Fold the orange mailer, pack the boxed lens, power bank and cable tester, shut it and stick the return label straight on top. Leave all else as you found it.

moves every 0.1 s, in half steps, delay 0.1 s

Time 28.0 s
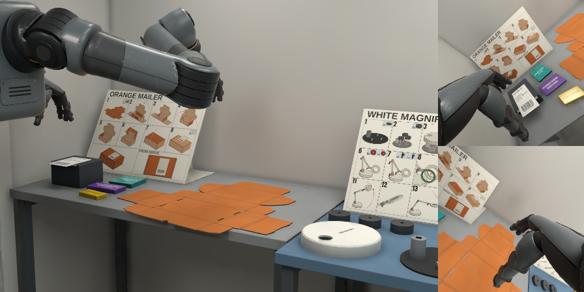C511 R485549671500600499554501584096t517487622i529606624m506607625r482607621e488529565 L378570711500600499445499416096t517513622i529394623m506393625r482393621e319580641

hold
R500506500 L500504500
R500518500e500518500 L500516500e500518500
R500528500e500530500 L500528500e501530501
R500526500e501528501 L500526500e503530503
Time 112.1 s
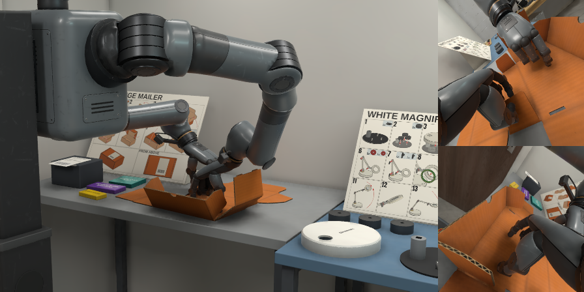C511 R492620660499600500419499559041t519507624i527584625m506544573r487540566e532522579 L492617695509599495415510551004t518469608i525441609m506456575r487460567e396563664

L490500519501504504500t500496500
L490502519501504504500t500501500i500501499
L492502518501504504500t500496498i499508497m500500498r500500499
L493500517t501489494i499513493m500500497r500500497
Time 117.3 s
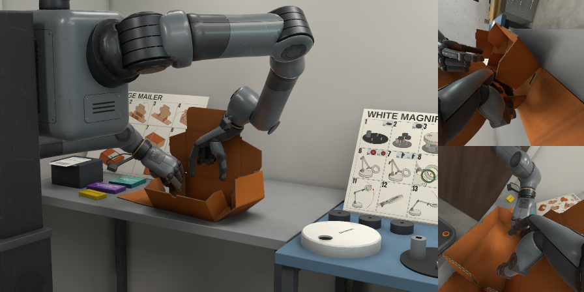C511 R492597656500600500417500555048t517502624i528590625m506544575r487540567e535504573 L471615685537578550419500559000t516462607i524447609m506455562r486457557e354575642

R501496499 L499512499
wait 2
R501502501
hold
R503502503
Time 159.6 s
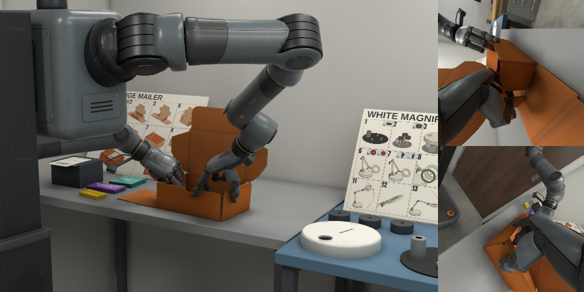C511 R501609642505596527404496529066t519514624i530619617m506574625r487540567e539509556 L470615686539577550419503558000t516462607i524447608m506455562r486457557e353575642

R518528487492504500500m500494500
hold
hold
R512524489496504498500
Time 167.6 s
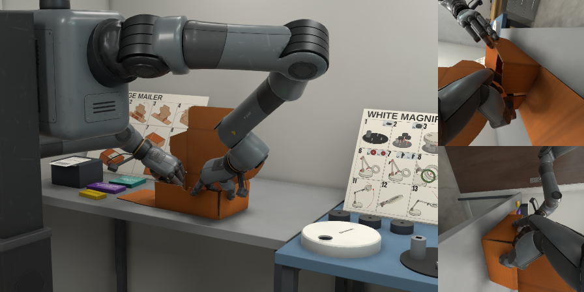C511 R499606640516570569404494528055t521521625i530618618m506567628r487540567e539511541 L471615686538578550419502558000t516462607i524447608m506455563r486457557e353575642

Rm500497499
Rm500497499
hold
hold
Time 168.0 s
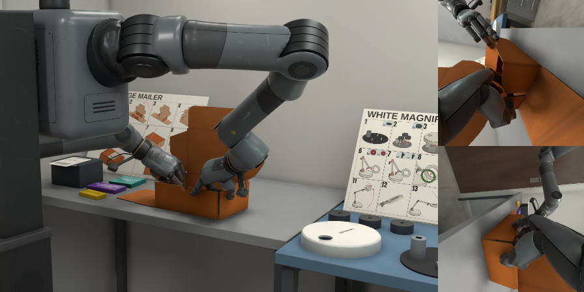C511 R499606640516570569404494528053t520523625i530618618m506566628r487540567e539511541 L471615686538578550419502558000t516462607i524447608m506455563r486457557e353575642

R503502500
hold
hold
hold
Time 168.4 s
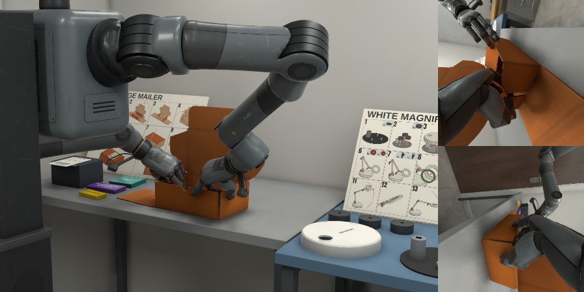C511 R500607640516570569404494528052t520523625i530618618m506566628r487540567e539512540 L471615686538578550419502558000t516462607i524447608m506455563r486457557e353575642

R499502501494500500500t500504499m500497499
R498502504486500499500t500505499
R501500507482498500500
R501502507479498500500
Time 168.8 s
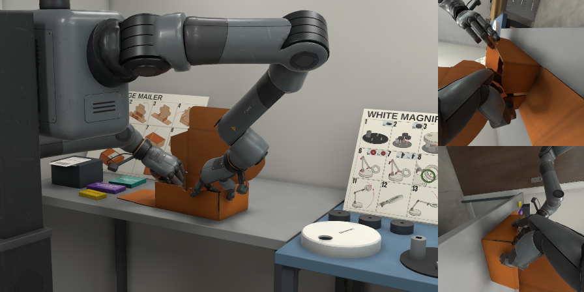C511 R499607640516575565404496528051t521524624i530618618m506565628r487540567e540507545 L471615686538578551419501558000t516462607i524447608m506455563r486457557e353575642

R501504507479498500500t500505499
R501502507479498500500
R503502506480500502500
R501504504480500502500
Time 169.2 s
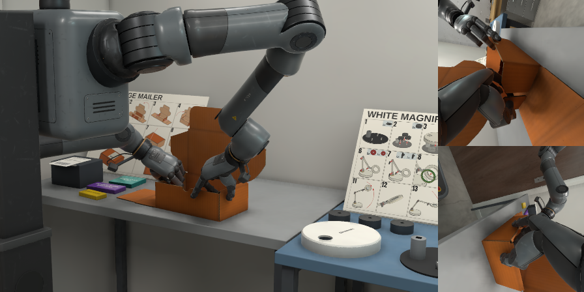C511 R500608641514584552404500526050t521525624i530617618m506564627r487540567e539499556 L471615686538578551419501558000t516462607i524448608m506455563r486457557e353575642

R501506504482500500500
R501508504480502502500
R503508503480504502500
R501508501481504503500
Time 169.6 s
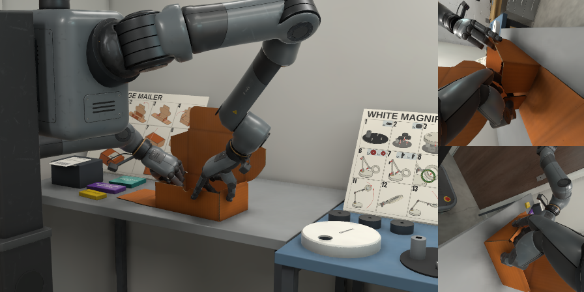C511 R500609641514591540404503527048t520526624i530618618m506563627r487540567e537495564 L471615686538578551419501558000t516462607i524448608m506455563r486457557e354575642

R501508501486502502500
R501506501493502501500
hold
hold
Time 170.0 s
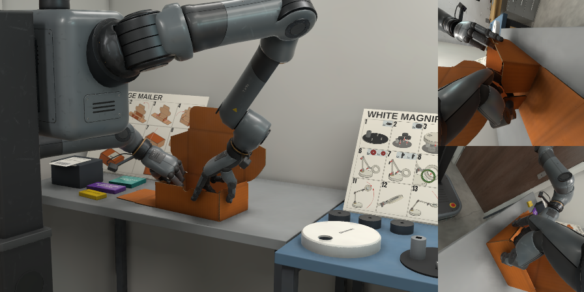C511 R501610641513594532404504528048t520526624i530618618m506563627r487540567e535493568 L471615686538578551419501558000t516462607i524448608m506455563r486457557e353575642

R503506500499498501500
R504506499498498504500t501504500
R506508500497498506500t501504499
R507508499497498506500
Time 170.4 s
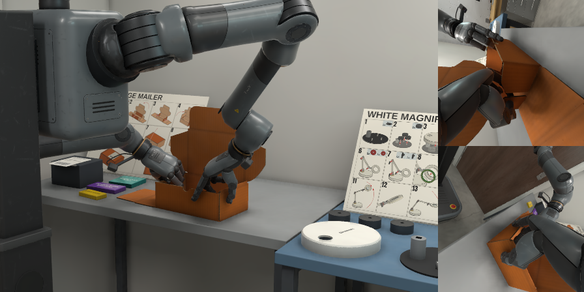C511 R501610640511594531404502527046t521528624i530618618m506563627r487540567e536495566 L471615686538578551419501558000t516462607i524448608m506455563r486457557e353575642

R507506499500498506500t500503499
R507506499500498506500
R507506499497498506500
R507506499497498506500
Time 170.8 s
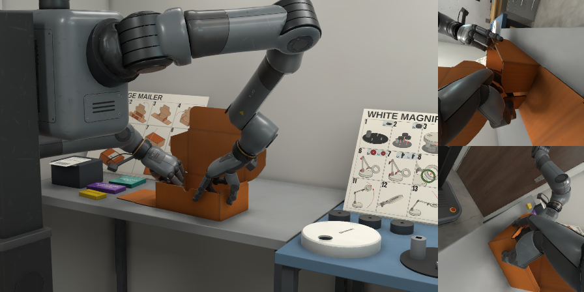C511 R502611640506595530403499525044t521530623i530618618m506564627r487540567e538500563 L471615686538578551419502558000t516462607i524448608m506455563r486457557e353575642

R506508497
R506508497498500504500
R506506497498500504500t500502500
R507506496498500504500
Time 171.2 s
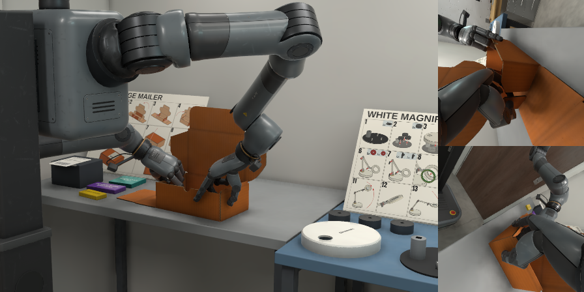C511 R502611640503596529403495524044t521530623i530618618m506564627r487540567e538503562 L471615686538578551419502558000t516462607i524448608m506455563r486457557e353575642

R507508496498500504500t500503499
R506508495498500504500
Rt501503499
R503506497
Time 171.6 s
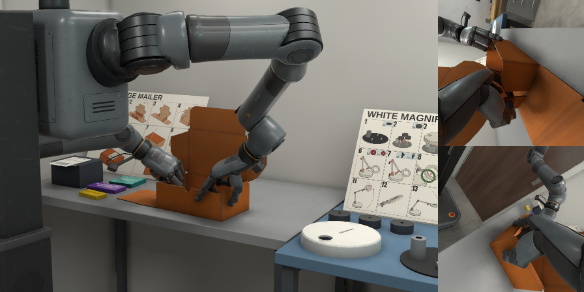C511 R503612640500596529403493523042t521532622i530618618m506565627r487540567e539505560 L471615686538578550419502558000t516462607i524447608m506455563r486457557e353575642

Rt501503499
Rm500497499
Rt501506501m500496498
Rt501509499m500492497
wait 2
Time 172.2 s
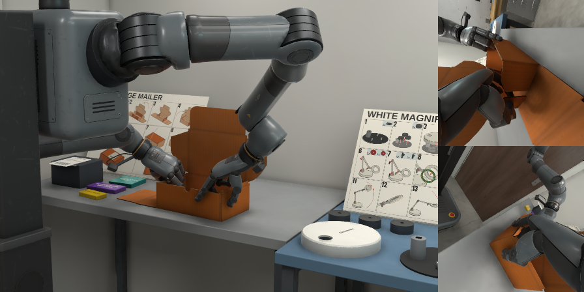C511 R503612640500596529403493523040t522534623i530618618m506565627r487540567e539506560 L471615686538578550419502558000t516462607i524448608m506455563r486457557e353575642

hold
hold
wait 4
R503506497500500503500
R503506497500498503500
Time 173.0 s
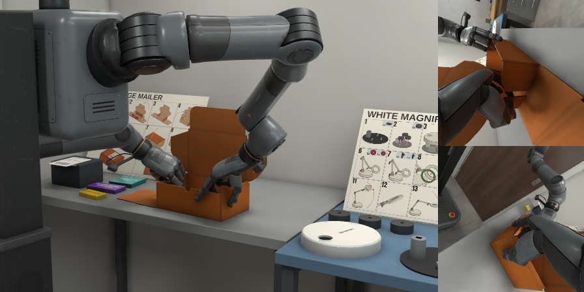C511 R503612640500596529403493523040t521535623i530618618m506565627r487540567e539506560 L471615686538578550419502558000t516462607i524448608m506455563r486457557e353575642

R506506497
R506508497499498501500
R506508497498498504500
R506508497e503520489
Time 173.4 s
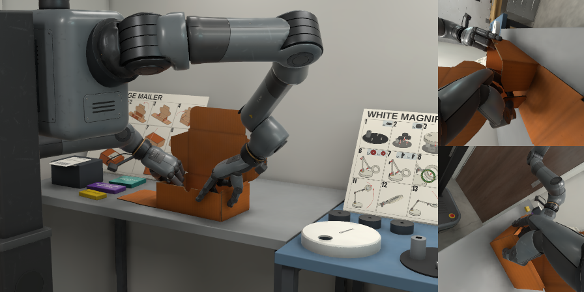C511 R504612640498596529403491522039t522536623i530618618m506565627r487540567e539507560 L471615686538578550419502558000t516462607i524447608m506455563r486457557e353575642

R506508497500498503500e504522486 L501502501t501495497i500504497
R506508497e502516490
R506508497499500501500e502510493
hold
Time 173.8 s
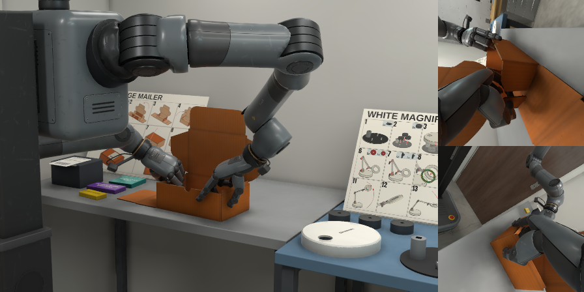C511 R504612640495596529403489520038t522537622i530618618m506566627r487540567e539510558 L471615686538578550419502558000t516462607i524447608m506455563r486457557e353575642

hold
Rt501507500m500495498
Rt503519494m500486494
Rt503519493
Rm500484494
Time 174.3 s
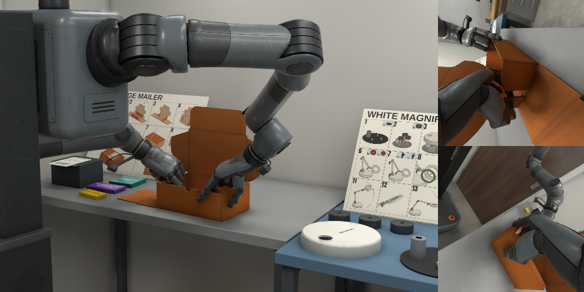C511 R504612640495596529403489520037t522539623i530618618m506566627r487540567e539511557 L471615686538578551419501558000t516462607i524447608m506455563r486457557e353575642

Rt502516494
Rt502515494
hold
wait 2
R501508499499500501500
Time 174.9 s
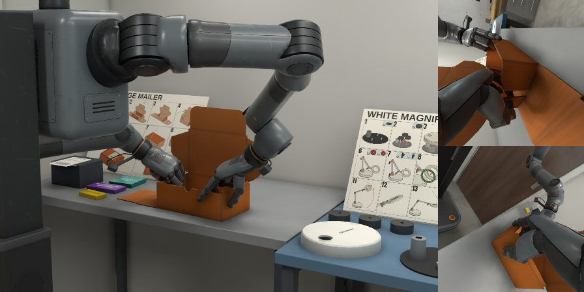C511 R505612640495596529403489520036t522540623i530618618m506566627r487540567e539511557 L471615686538578551419501558000t516462607i524447608m506455563r486457557e353575642

R501512499
R504516499499498501500
R504518499500498503500
R504520499
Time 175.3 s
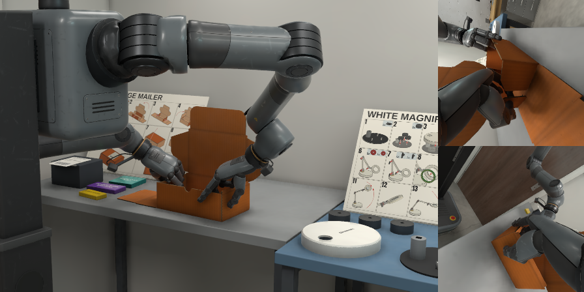C511 R505612640493596529402488518034t522541622i530618618m506566627r487540566e539512557 L471615686538578551419501558000t516462607i524447608m506455563r486457557e354575642

R504522499
R504526499499500501500
R504530499
R504534499497502503500
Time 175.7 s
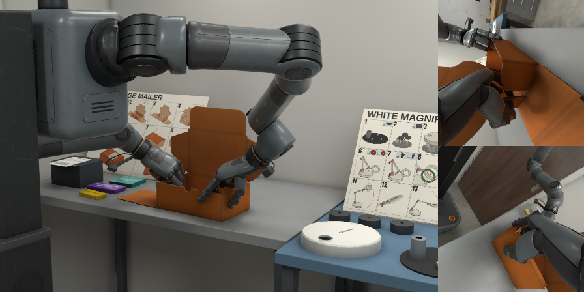C511 R505613640492595530402487517034t522542622i530618618m506566627r487541566e539513557 L471615686538578551419501558000t516462607i524447608m506455563r486457557e354575642

R506538497496504504500i500498501
R506542497
R506544497494504503500
R506544497
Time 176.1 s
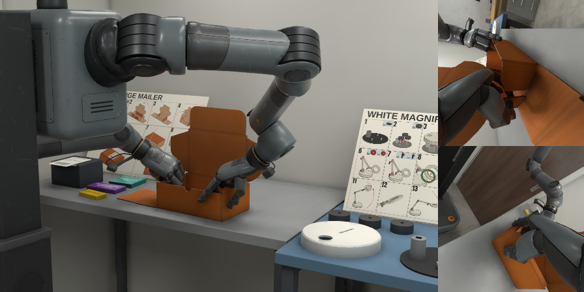C511 R505613640492595530402486517033t522542622i530617618m506566626r487542565e539514557 L471615686538577551419502558000t516462607i524447608m506455563r486457557e354575642

hold
hold
R506544497493504501500 L504502504t502489495i499509494m500500501r500501501
R507542496490504498500r500499502 L505504506t504482490i499515489m500500502
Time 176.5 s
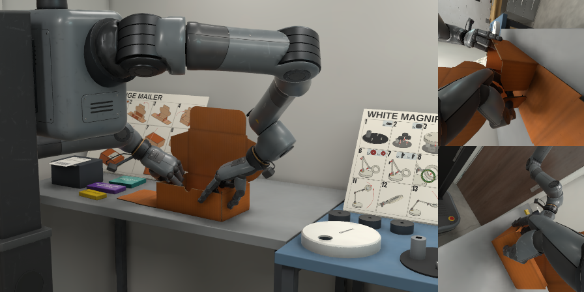C511 R505613640492595529402487517033t523542622i530617618m506565626r487542564e539514557 L471615686538577551419502558000t516462607i524447608m506455563r486457557e354575642

R507542496490504498500 Lt505480488i499518487m500500501
R507540496490504495500 Lt505480488
R507540496490504495500 Li499519486r500499499
R507538496490504498500
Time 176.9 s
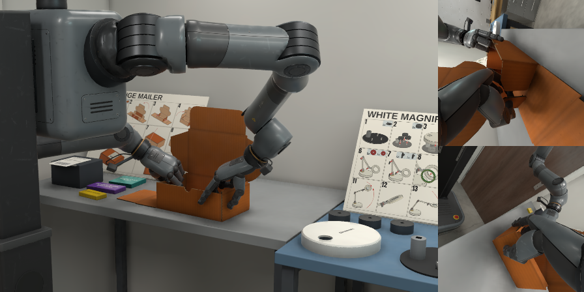C511 R505613640497596526402492518032t523542622i530617618m506564626r487542563e539512559 L471615686538577550419502558000t515461607i524447608m506455564r487458557e354575642

R507538496490504495500 Lm500500499
R507536496490504495500
R507536496490504495500 L505504506
R509534498492504497500
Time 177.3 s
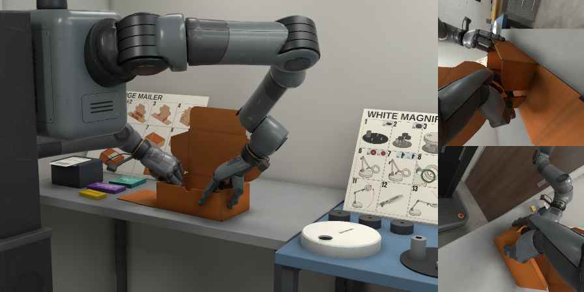C511 R505614640502597523402498518031t522543621i530617618m506562625r487542562e539509561 L471615686538578550419502558000t515461607i524447608m506455563r486457556e354575642

R510534496492504500500
hold
L505504506
hold
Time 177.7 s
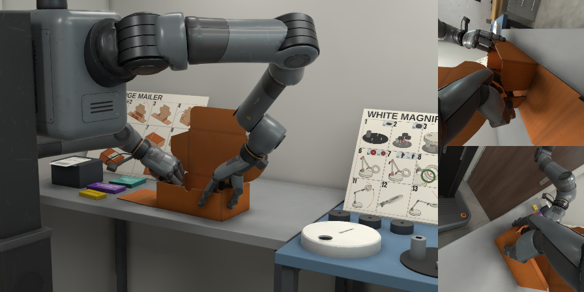C511 R505614640504598521402500518030t522543621i530617618m506561625r487542562e538508563 L471615686538577550419502558000t515461607i524447608m506455563r486457556e354575642

hold
R509536498m500492497
R507540496r500500503
R509542495
R509544495
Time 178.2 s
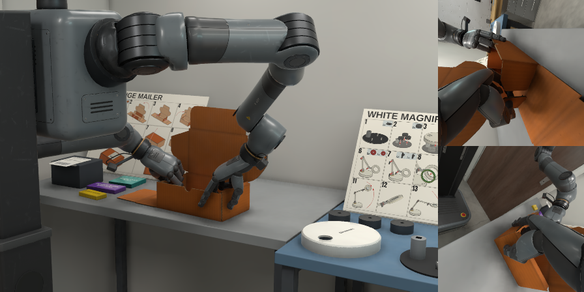C511 R505614640504598522402500518030t523543621i530617618m506561625r487543561e538508563 L471614686538577550419502558000t515461607i524447608m506455563r486457556e354575642

hold
hold
R507540493485504508500
R506538492481504512500
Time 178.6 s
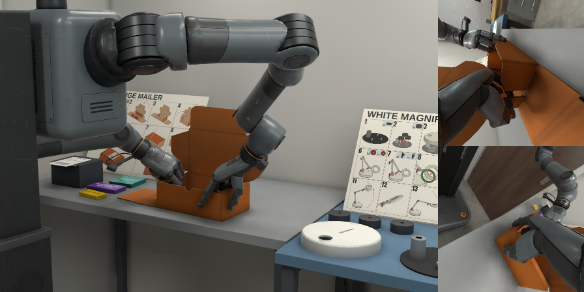C511 R505614640504598522402500518029t523543621i530618618m506560625r486544560e538508563 L471614686538577550419502558000t515461607i524447608m506455563r486457556e354575642

R509540495496504504500
R511542498509504495500
Rm500494498
R509538495493504507500r500499503
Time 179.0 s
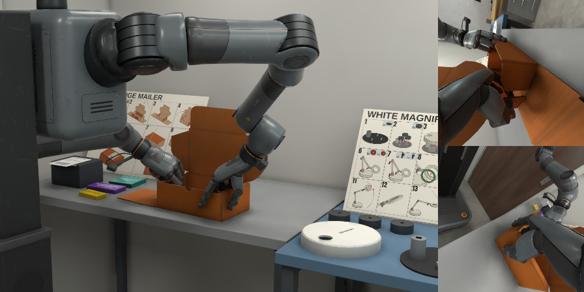C511 R505614640506597523402502518028t524543621i530617618m506558624r486544560e538508563 L471614686538577550419502558000t515461607i524447608m506455563r486457556e354575642

Rm500493497
hold
hold
R509540495
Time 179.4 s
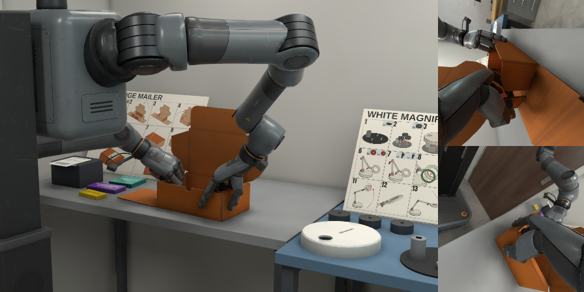C511 R505614640505597522402501518028t524543621i530617618m506558624r486545560e538509563 L471614686538577550419502558000t515461607i524447608m506455563r486457556e354575642

R509544495
R509546495
R509548495
hold
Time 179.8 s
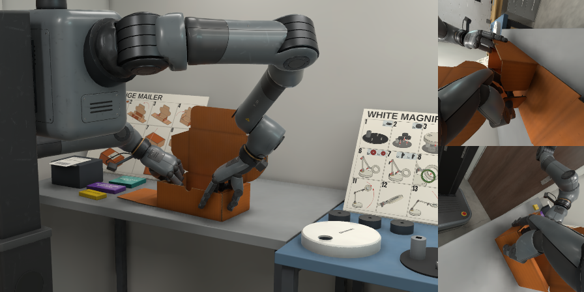C511 R505615640505597522402501518028t524543621i530617618m506558624r486545560e538509563 L471614686538577550419502558000t515461607i524447608m506455563r486457556e354575642

hold
R510532493
R509522495r500499502 Lt505482489i499517487
R509512495m500493497 Lt505483490i499516488m500500501
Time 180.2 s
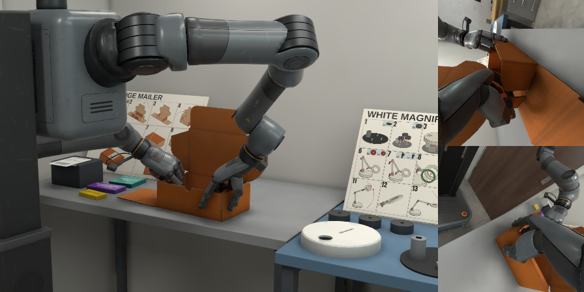C511 R505615640505598521402501518028t524543621i530617618m506558624r486545560e538509563 L471614686538578550419502558000t515461607i524447608m506455563r486457556e354575642

R509504495e500498500 Li499516489
R509502498t500512495e501500501 L505504506t505484490
R508502500498504504500t500511495 L510502508501500501500
R510504502498506504500 L514502509501502501500
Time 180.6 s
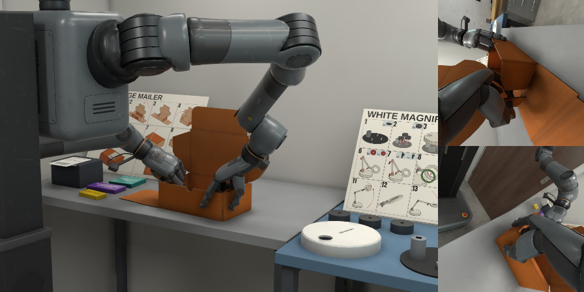C511 R507614640504598520402501519028t524543622i530617618m506559625r486545561e538508563 L472615687538578550419502558000t515461607i524447608m506455563r486457556e354575643

R512504505500506503500 L516502512501504501500
R515504508499506501500 L518504516500504500500t505484491i499515490
R515504508499506501500 L518502516500504500500
R512504505500506503500 L515502514
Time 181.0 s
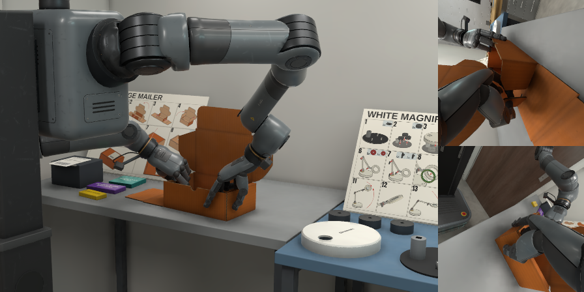C511 R509614641505598519402501521028t524543622i530617619m506559625r486545561e538508563 L476615689540578549421502561000t515461607i524447609m506455563r486457556e357574646

R507504502 L510504508501502501500
R504504499 L506502503
L501502501
hold
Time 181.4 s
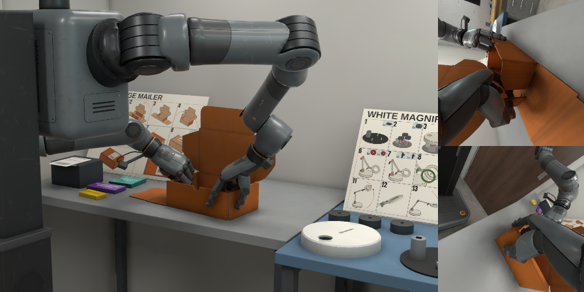C511 R510614642505598520403501523028t524543622i530617619m506559625r486545561e538509563 L478615690540578548422502562000t515461607i524447609m506455564r486457556e360574649

hold
Rt499491501m500506500r500500501
Rt498487500m500506499
Rt498487500m500506499
Rt498485500m500506499
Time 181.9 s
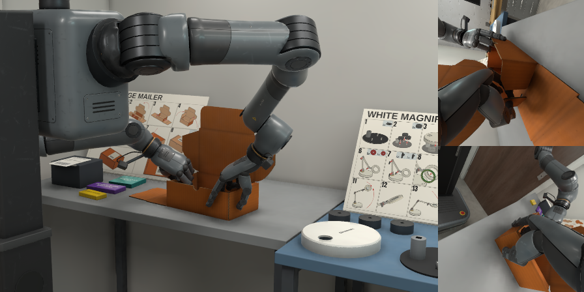C511 R510614642505598520403500523039t523535622i530617619m506563624r486545561e538509563 L478615690540578548422502562000t515461607i524447609m506455564r486457556e360574649

Rt498487501m500508501
Rt499491501m500508501
Rt500496500i500501500
hold
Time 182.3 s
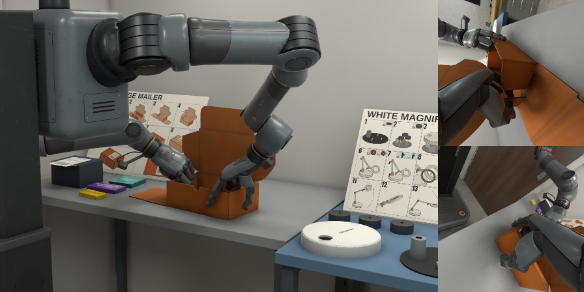C511 R510614642505598519403500523057t521521623i530617619m506572625r486545561e538509563 L478615690540578548422502562000t515461607i524447609m506455564r486457556e360574649

Ri500499500
hold
hold
R503490500i500502499 L501506501
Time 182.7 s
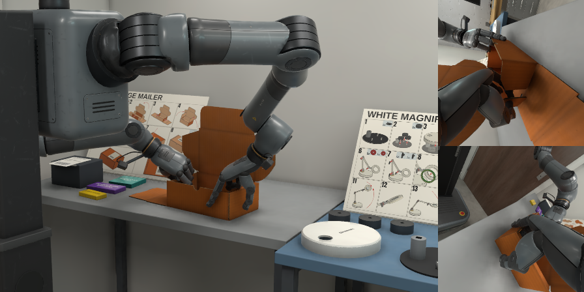C511 R510614642504598519403500523057t521521622i530615620m506573625r486545561e538509563 L477615690540578548422502562000t515461607i524447609m506455564r486457556e360574649

R503474500i500504498 L501510501
R500456500i500503498
R499446501499502501500t500500501i500501499r500500499e501468486
R501450507500510503500e499466487
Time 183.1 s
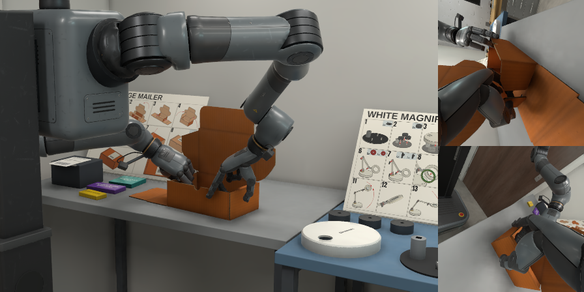C511 R510607641504598519403500524058t521521622i530617619m506573625r486545562e539506561 L478615690540578549422502562000t516461607i524447608m506455563r486457556e360574648

R504460513501520504500t499499501
R509474519501532507500
R513488523501540507500t500499501
R514494525501544507500
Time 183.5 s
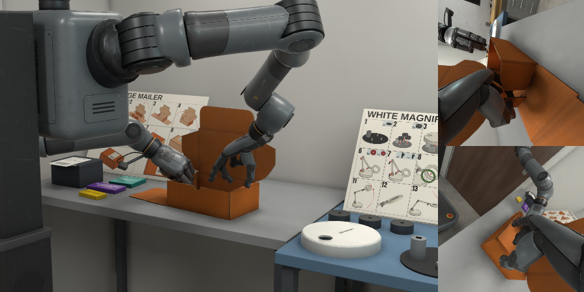C511 R512599644505598519409496542058t520520623i530616618m506573625r486545561e539500558 L478615690540578549422502562000t516461607i524447608m506455563r486457556e360574649

R511494525501540507500e495476507
R506496516503524506500
R503498506501508501500
hold
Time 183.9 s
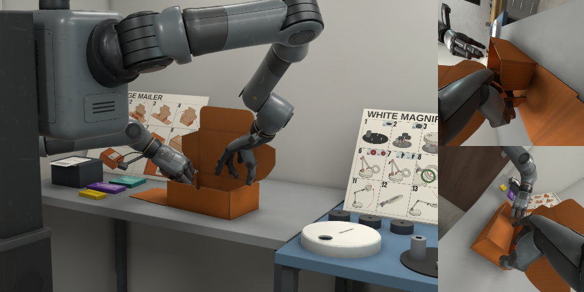C511 R513599648505598518422492562059t521519624i530616618m506573625r486545561e538496558 L478615690540578549422502562000t516461607i524447608m506455563r486457556e360574649

hold
hold
hold
R497518503496500498500t496488500i498476507m500513500r500497504
R496534504494500497500t496487500i497471507m500514500
